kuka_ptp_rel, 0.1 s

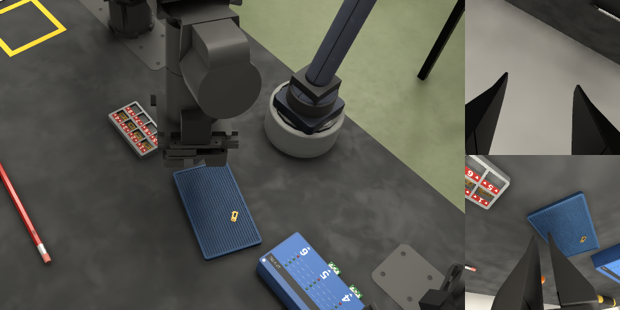R joints 68 -1 122 42 95 14, 172 -38 898, 19 24 -95, -80 60 0, 13. L joints -17 -57 150 29 57 4, 285 269 997, 84 -31 -44, 17 92 -35, 75. Camera 437 245 1457, -45 -36 -82, -73 67 10

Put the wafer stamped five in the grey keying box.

R: PTP_REL {A1 1.81, A2 3.10, A3 -2.42, A4 -0.63, A5 2.31, A6 6.12}
R: GRIP(13.5)
